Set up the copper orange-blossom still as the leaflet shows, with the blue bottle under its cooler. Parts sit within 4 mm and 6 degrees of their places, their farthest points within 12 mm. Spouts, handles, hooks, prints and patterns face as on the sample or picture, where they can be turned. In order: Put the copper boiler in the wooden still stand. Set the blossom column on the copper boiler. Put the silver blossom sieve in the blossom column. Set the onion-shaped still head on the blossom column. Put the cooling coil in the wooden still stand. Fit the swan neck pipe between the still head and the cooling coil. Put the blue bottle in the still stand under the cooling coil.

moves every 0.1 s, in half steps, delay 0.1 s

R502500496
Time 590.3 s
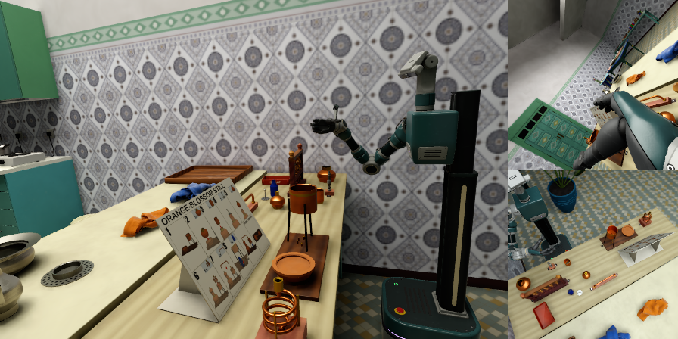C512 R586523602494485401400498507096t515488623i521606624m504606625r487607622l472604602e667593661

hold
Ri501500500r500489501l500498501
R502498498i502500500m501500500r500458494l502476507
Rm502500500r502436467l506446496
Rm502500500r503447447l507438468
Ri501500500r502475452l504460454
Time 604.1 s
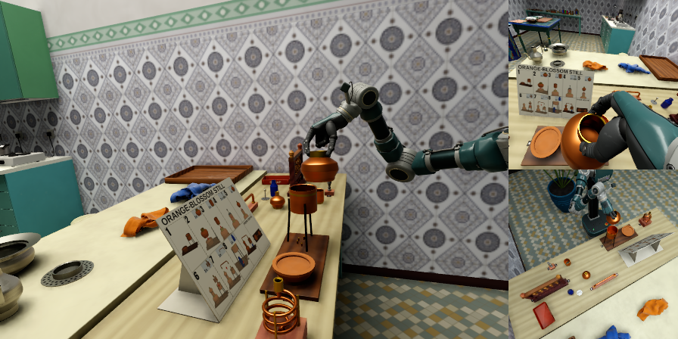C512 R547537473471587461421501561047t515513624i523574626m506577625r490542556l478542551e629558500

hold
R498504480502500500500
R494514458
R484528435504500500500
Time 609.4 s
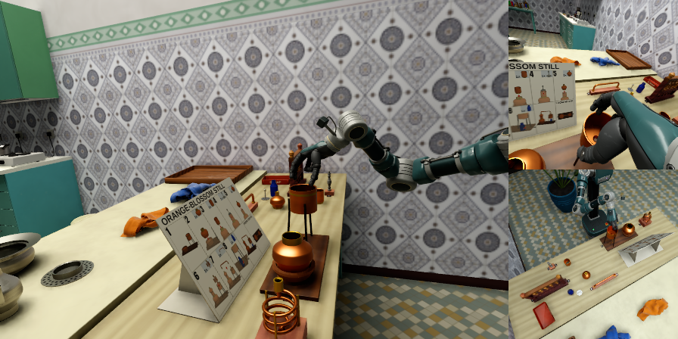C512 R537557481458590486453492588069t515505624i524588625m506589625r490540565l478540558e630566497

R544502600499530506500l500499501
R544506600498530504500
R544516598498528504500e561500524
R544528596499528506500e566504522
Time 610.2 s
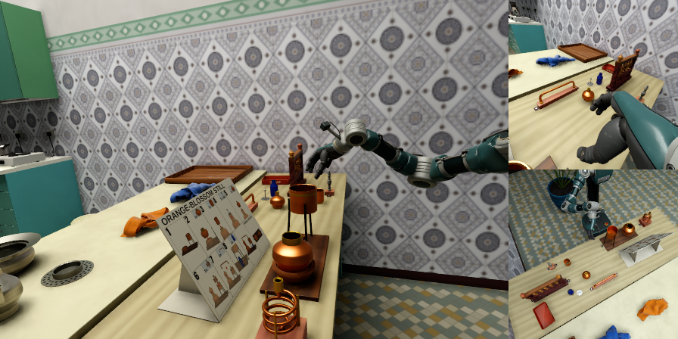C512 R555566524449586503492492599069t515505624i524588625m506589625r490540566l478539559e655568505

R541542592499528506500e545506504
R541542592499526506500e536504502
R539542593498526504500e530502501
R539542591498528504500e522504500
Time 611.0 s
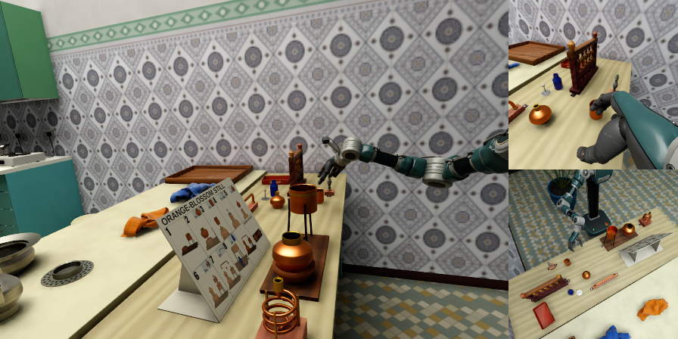C512 R572585566447582521532496595069t515505624i524588625m506589625r490540566l478539559e666570506

R537540589499526506500e483504496
R536538583499526506500e478504496
R529528566500520504500e476502498
R518520544500514502500e478500498
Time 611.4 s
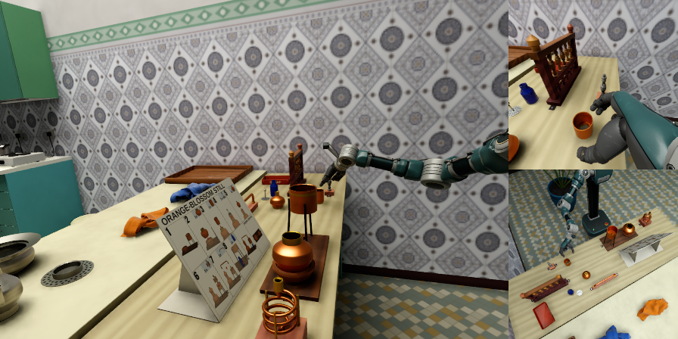C512 R579593583448581529547499588069t515505624i524588625m506589625r490540566l478539559e663570505

R510508521
R504500504500504500500
hold
hold
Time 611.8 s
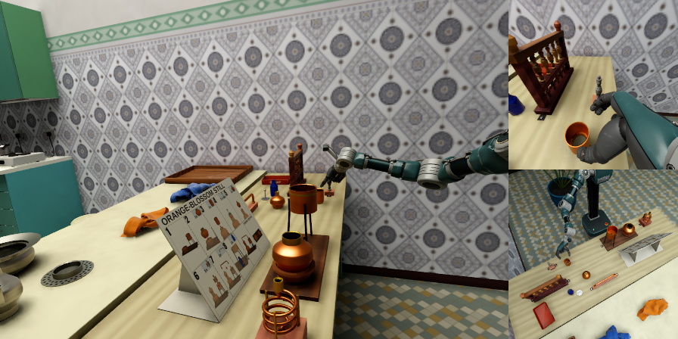C512 R582596590450580532552499585069t515505624i524588625m506589625r490540566l478539559e661570505

hold
hold
R492514501
R482532506
R475546509
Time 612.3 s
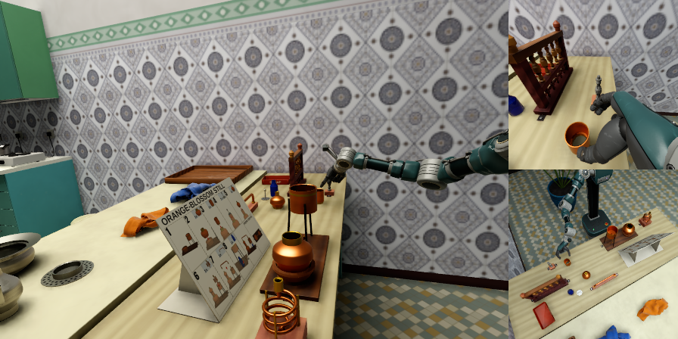C512 R581597590450580532553499585069t515505624i524588625m506589625r490540566l478539559e660571505

R475550511
R479546508
R484534506
R492516503
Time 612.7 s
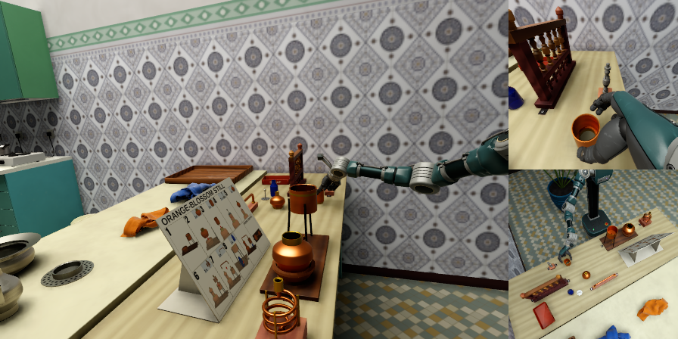C512 R576608593450581531553499585069t515505624i524588625m506589625r490540566l478539559e651573502

hold
hold
hold
Rt500503500i500496500m500497500
Rt500505500i500494500m500495500
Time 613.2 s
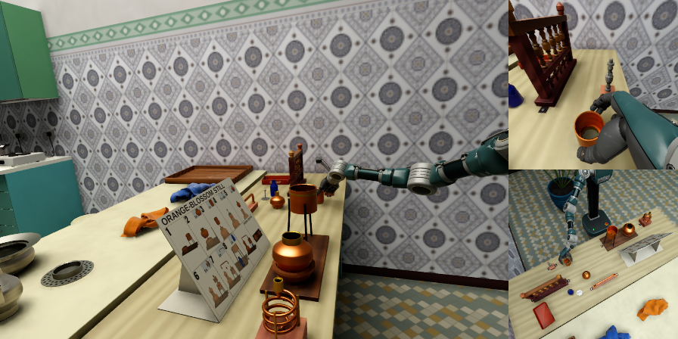C512 R575610593450581532553499585068t515505624i524588625m506588625r490540566l478539559e649573501

Ri500494500
Rt500505500i500494500m500495500
Rt500505500i500494500m500495500
Rm500495500
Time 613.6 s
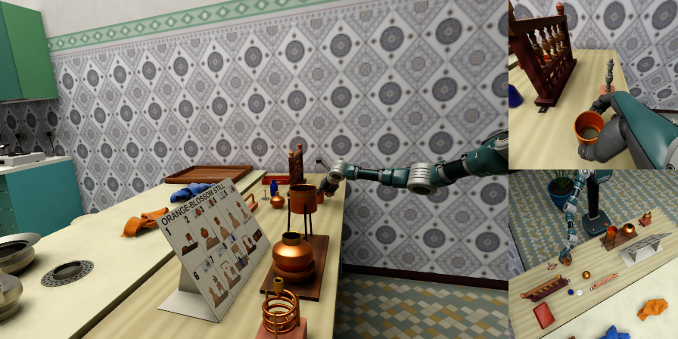C512 R575610593450581532553499585057t515510624i524581625m506583625r490540566l478539559e649573501

Rt500499500i500495500m500495500
Ri500500501m500495500
Ri500501500m500495500
Rt500501500i499500500m500501500
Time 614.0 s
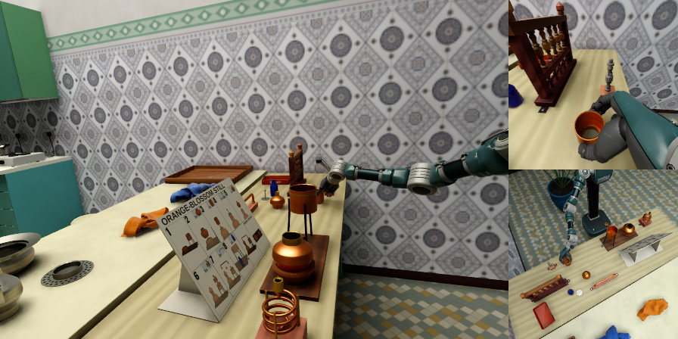C512 R575610593450581532553499585053t515509624i524578625m506576625r490540566l478539559e649573501

Rt500511499i499495499m500497499r500500499l501500499
Rt501522498i499489499m500492498r500500497l501500497
R502494496t501528496i499487498m499488497
R502480496m499488497r500500497
R497462490500498502500t502527495i499485497m499485496r500500497l501501497
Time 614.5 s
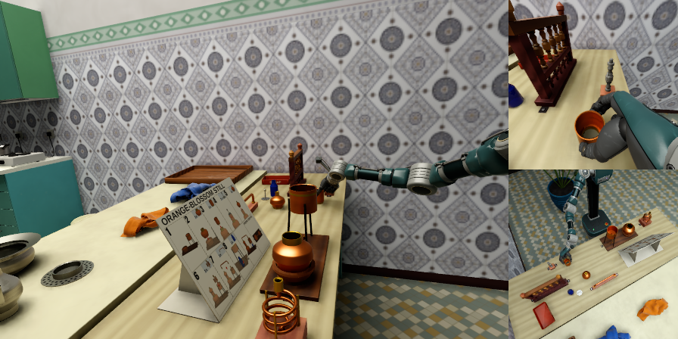C512 R575610593450581532553499585049t515513624i523576625m506577625r490540564l479539557e649573501

R483450472500492502500m500485496
R469448451500488500500r500500497
R457446434500484500500r500501497l500500498
R448444425500480500500e502496502
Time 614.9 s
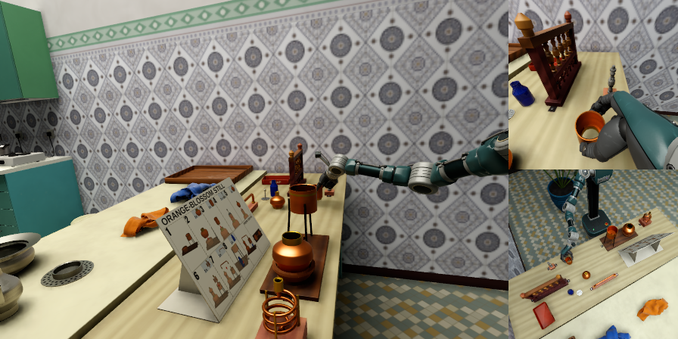C512 R570600586448580528547500588048t515513625i524576625m506576625r490540560l479540554e651573502

R448442419500478500500r500501497l500500498e498494502
R450440417500478500500e494494501
R449442415500478500500e488496499
R451442414500478500500r500501499l500501499e484496498
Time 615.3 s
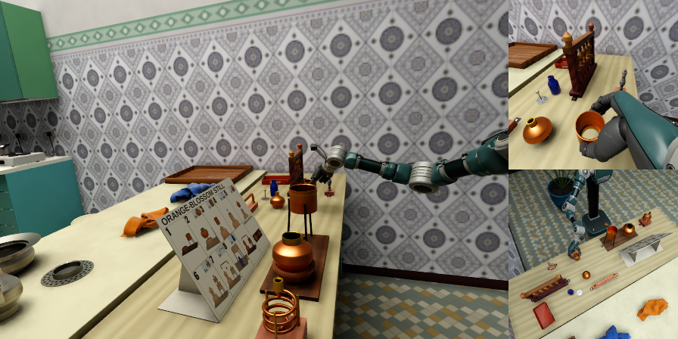C512 R560590572445580521535499594048t515513625i524575625m506576625r490541557l479540552e651572502

R453442414498478500500e482492498
R455440414498478502500
R457442412500478502500t503527494r500501499l500501499
R459442410500478500500
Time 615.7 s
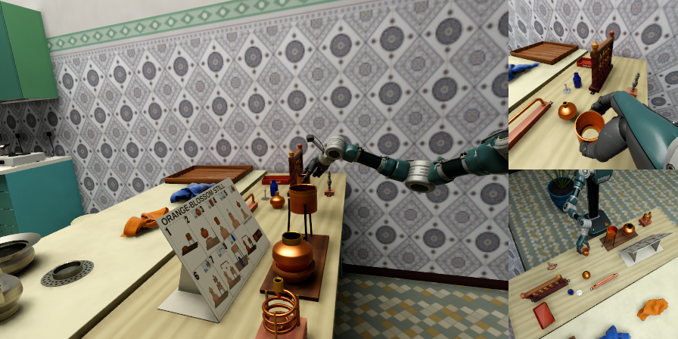C512 R549578553442580512520500598048t515513625i524575625m506576625r490541557l478541551e647570502

R461442409500478500500
R463440411500478500500
R465440411500478500500e465484493
R467440407500478500500e463482492
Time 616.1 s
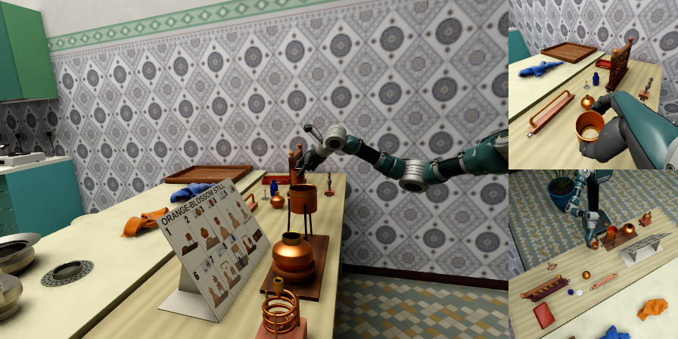C512 R540566535440580503504500600048t515513624i524575625m506576625r490542556l478542551e640569500

R469442407500478500500e461482490
R469442407500478500500e456482486
R471446406500478502500e456484484
R472452402500476502500e458486482
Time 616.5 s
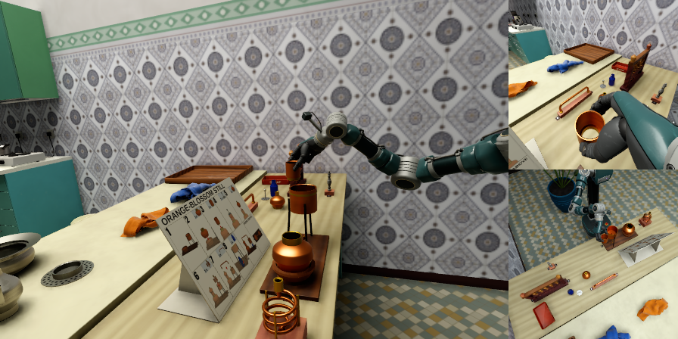C512 R532553513441580492487500599048t515513624i524575625m506576625r490542556l478542551e629564497

R474468396500476500500e462492480
R475482392500476500500e463498475
R477492390500474500500e467506473
R479498390500474500500e469508473
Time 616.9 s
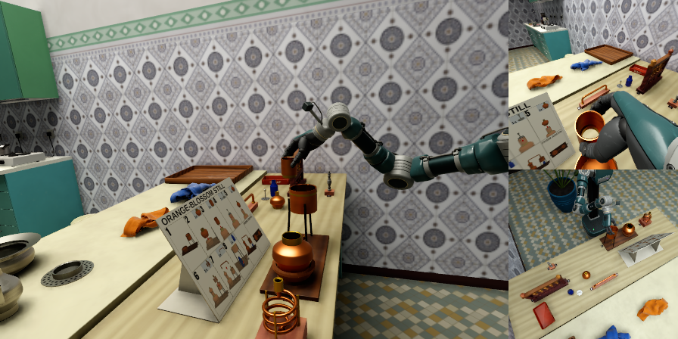C512 R526548490443580482469500595048t515513624i524575625m506576625r490542556l478542551e621564492

R483506391498476500500e471512471
R485516393498476500500e475518470
R488534397500478500500t504527495r499501500e483526472
R488548399500478500500e489532471
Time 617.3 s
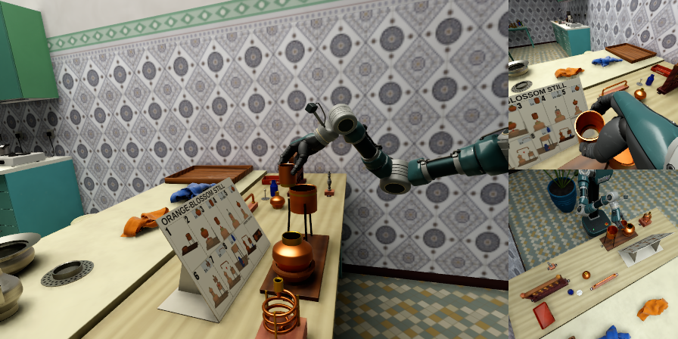C512 R522549470447580472455500589048t515513624i524575625m506576625r490542556l478542551e617566487

R492554402500478500500e493536471
R495554404500480500500e495536470
R496550414500482500500e497532474
R497544426500484500500
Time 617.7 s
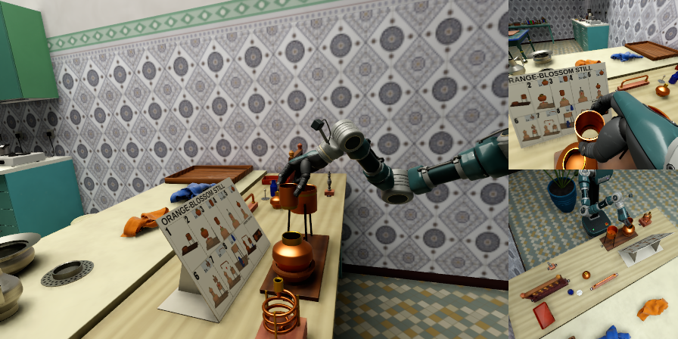C512 R520561449452580465441500581048t517513624i524575625m506576625r490543556l478542550e615573481

R499540452500490500500
R502532476t501528495m500487497
R501518492
hold
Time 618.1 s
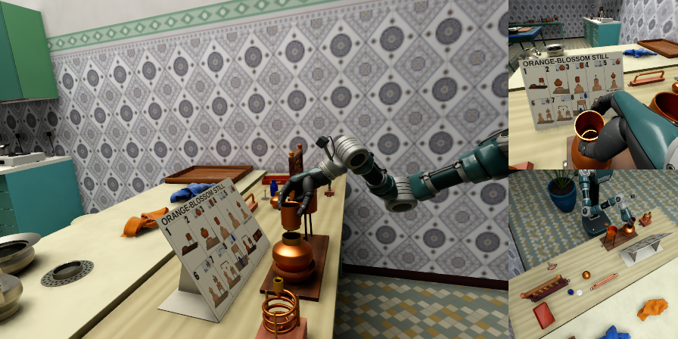C512 R520570438454580461435500576048t516513624i524575625m506576625r490543556l478542550e615578477

R502498498500498500500
hold
hold
R500508500504500500500
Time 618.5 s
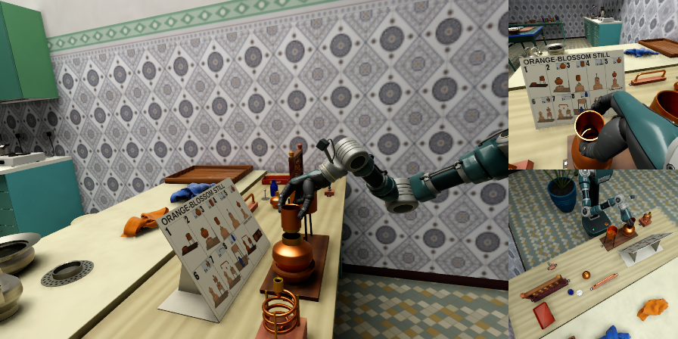C512 R520570438455580461435500576048t516513624i524575625m506576625r490543556l478542550e615579477

R500520500508502497500
R500524498508502497500
R502522496
R502518498
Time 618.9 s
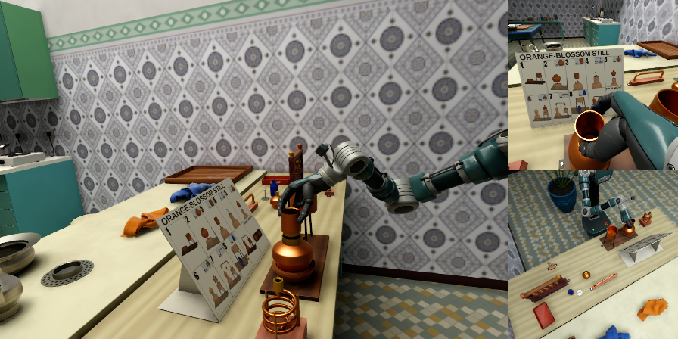C512 R520575438456582465435498576048t516513624i524575625m506576625r490543556l478542550e616580477

R502514500
R502510498
R500506498
hold
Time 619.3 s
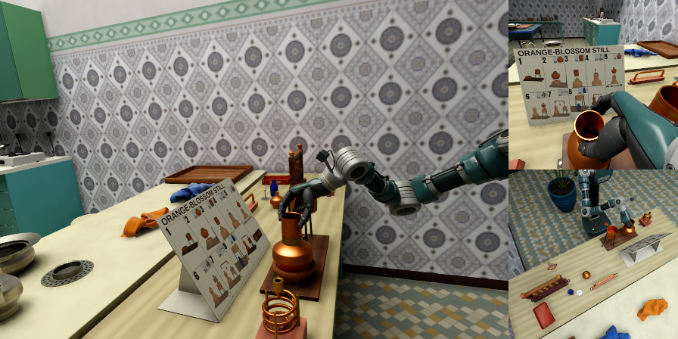C512 R520577439455582465435498576048t517513624i524576625m506576625r490543556l478542550e617581477

hold
Rt500521496i498489498m500490497
Rt500507499i499496499m500497499
Rt500499500i500501500m500501500
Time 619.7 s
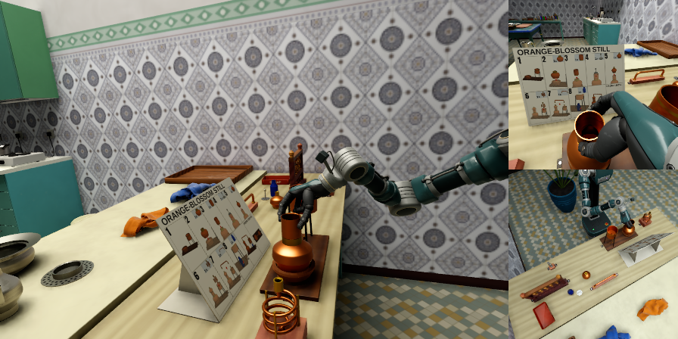C512 R520578439456582465435498576048t517513624i524575625m506576625r490543556l478542550e617581477

R502496498t500499500
R504488498t500499500i500502500m500502500
R506478499t500499500i500502500m500502500
R506460501t500496500i500507500m500507500r500499501l500499501
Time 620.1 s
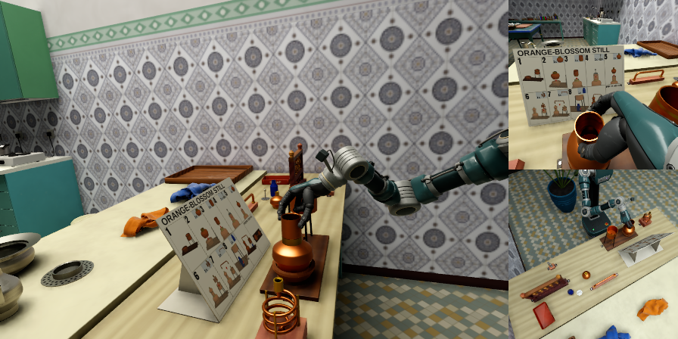C512 R520575439456582465435498576054t517510624i524578625m506578625r490543556l478542550e617580477

R506444501t499492500i500512500m500510500r500499502l501497503e483468510
R504428498t499495500i500510500r500498506l500499504
R502424498t499498500i500505500r500499504l501499503
R502436496r501497504l501500506
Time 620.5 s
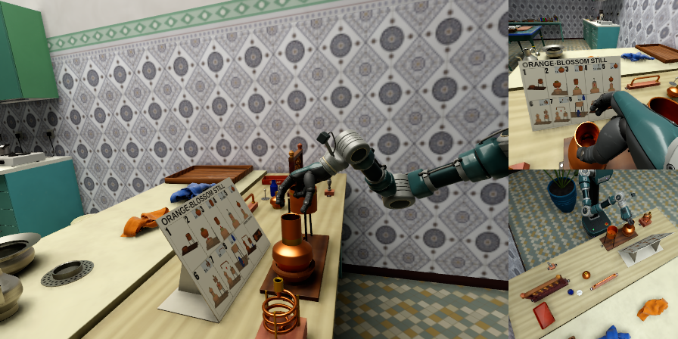C512 R521562439455582465435498576070t516504624i524589625m506588625r490541561l478540554e612573478

R502454498i500499500r501498503
R502476498r500499503
Rl500500502
Rr500501501
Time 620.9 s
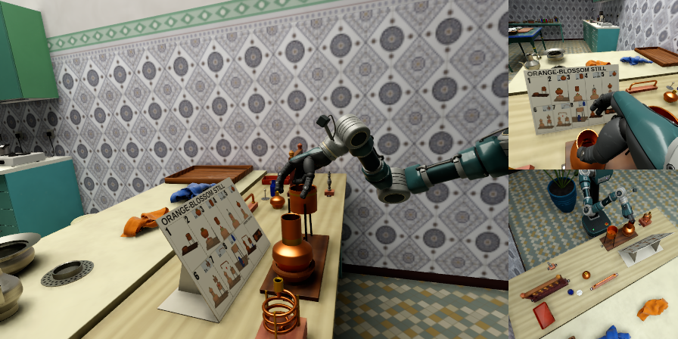C512 R521556439456582465435498576069t515505624i524588625m506588625r490540564l479539559e609569477

Rr500501502
hold
hold
hold
R500500496
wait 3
B501498500
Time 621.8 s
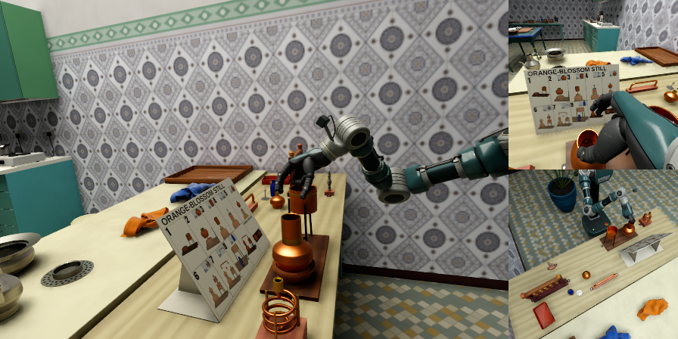C512 R521556439455582465435498576069t515505624i524588625m506588625r490540566l479539560e609569477

B504493500
B508486500
B512479500
B516472500
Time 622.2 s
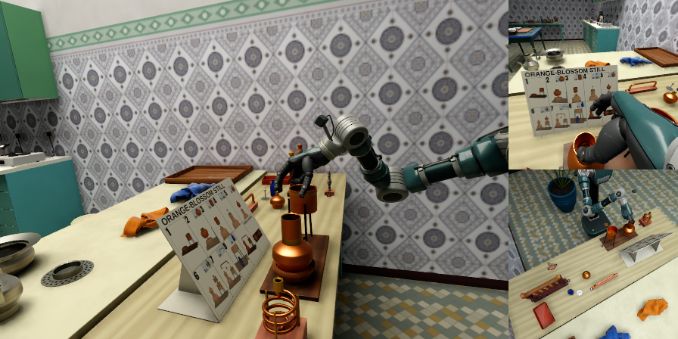C512 R520556444455582465435498576069t515505624i524588625m506588625r490540566l479539560e608569483

B520465501
B523459501
B526454501
B528450500
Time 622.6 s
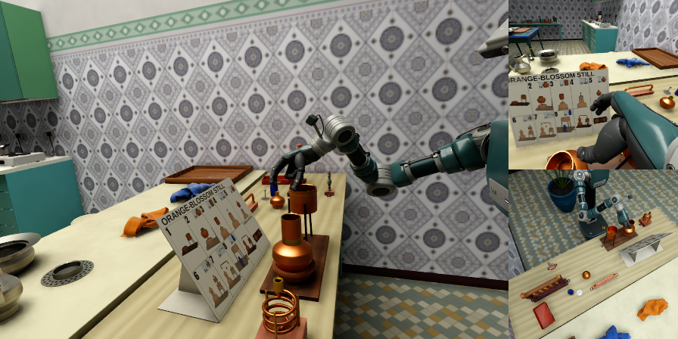C512 R517556460456582465435498576069t515505624i524588625m506588625r490540566l479539560e606569496

B530447500
B531445500
B532443501
B533442501
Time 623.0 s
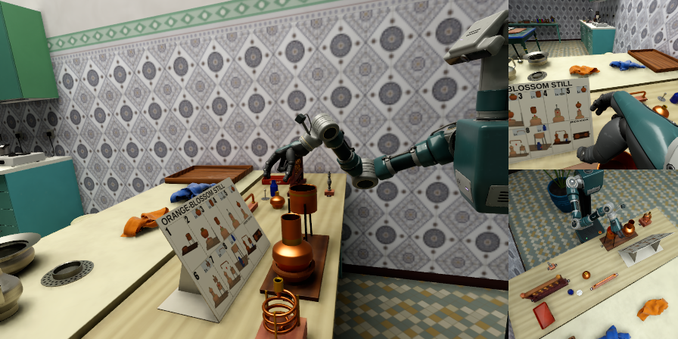C512 R514556487456582464435498576069t515505624i524588625m506588625r490540566l479539560e603569521

B533441501
B532442500
B531445501
B530448501
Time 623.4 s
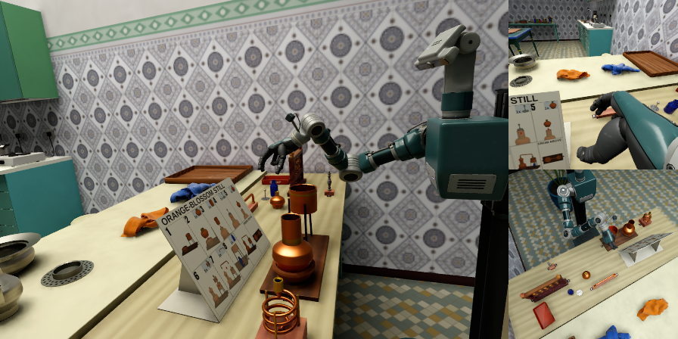C512 R510556515456582464435498576069t515505624i524588625m506588625r490540566l479539560e599569549

B528452501
B525456500
B522461500
B519467500
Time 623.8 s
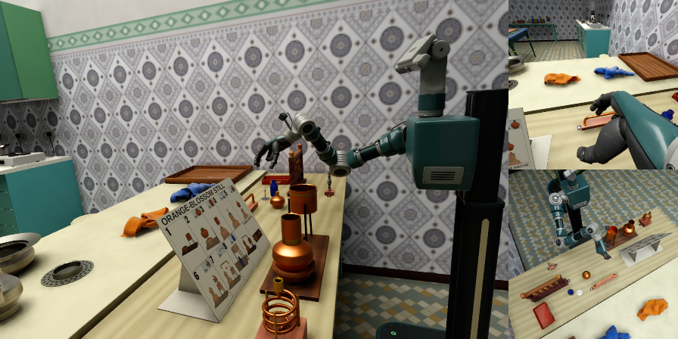C512 R506556539456582464435498576069t515505624i524588625m506588625r490540566l479539560e594569578

B515473500
B511480500
B507487501
hold
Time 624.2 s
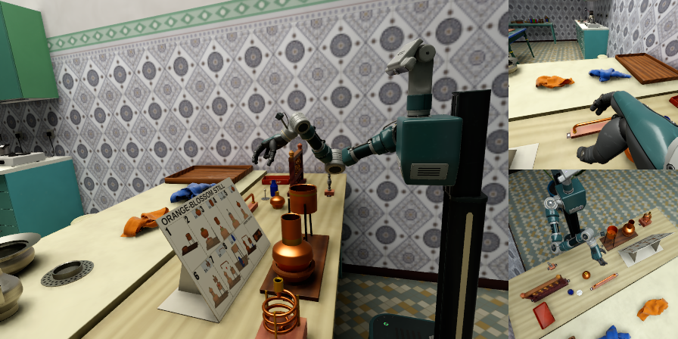C512 R505556549456582464435498576069t515505624i524588625m506588625r490540566l479539560e593569587

hold
hold
hold
hold
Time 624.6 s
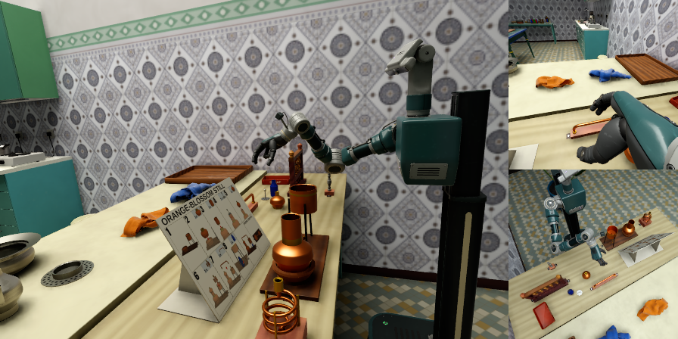C512 R505556549456582464435498576069t515505624i524588625m506588625r490540566l479539560e593569588

R502510518504502496500t500503500i500497500m500498500
R501520534507502489500t500508500i500492500m500492500
R503532556511504483500t500512500i500488500m500488500
R503540574514506481500t499512500i500488500m500488500
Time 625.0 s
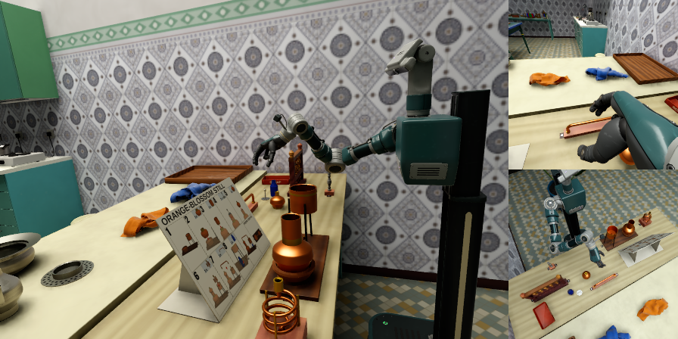C512 R505559555460586467435499576060t516509624i524583625m506584626r490540566l479539560e594569589

R501544582516508478500t499511500i500488500m500488500
R502546584516508476500t500510500i500495500m500495500
R504548584516508476500t500504500i500495500m500494500
R504548584516508476500t500503500i500497500e512484521
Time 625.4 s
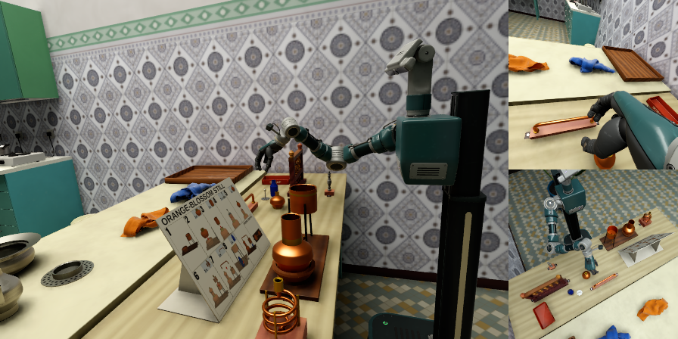C512 R506569573473594479440501580034t515522624i524571625m506572626r490540566l479539560e597568594

R502548584516508476500i500499500m500498500e510482519
R502548584518508476500t501510498i499495499m500495498r500500499l500500499
R502548584518508476500t500501500i500499500m500499500r500500501l501500500
R502546584516508476500t501508498i500495499m500495498r500500499l500500499
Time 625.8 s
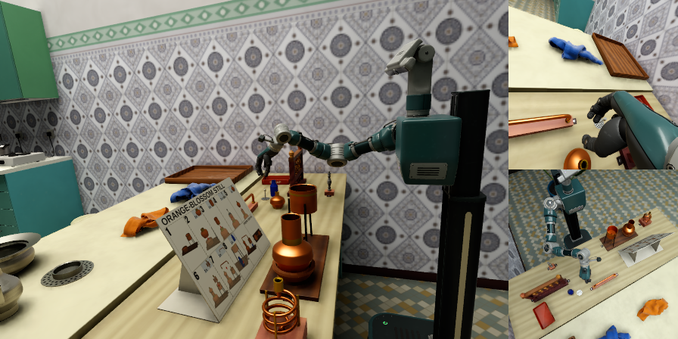C512 R507581595492599493445501583023t515528624i523567625m506566624r490540565l479539559e599564599

R502548584516508476500t500497501i500502501m500502501r500500501l500500501
R502548584516506476500
R501548582516506478500
R503544576516508480500
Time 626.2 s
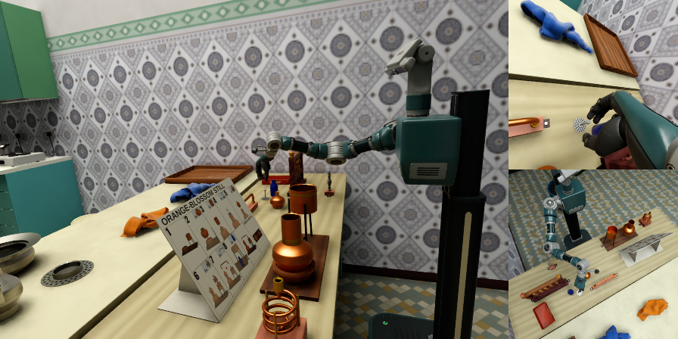C512 R507591611508600503449502586026t515527624i523568626m506568625r490540566l478539560e598562598

R503532558513506485500
R501520538509504489500
R502510518
hold
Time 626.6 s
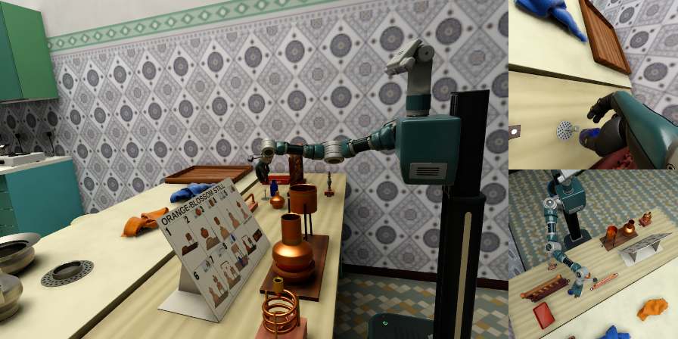C512 R508597623519598510452501588028t515526625i523569626m506568625r490540566l478539560e595560596

R502500498502500500500
hold
hold
hold
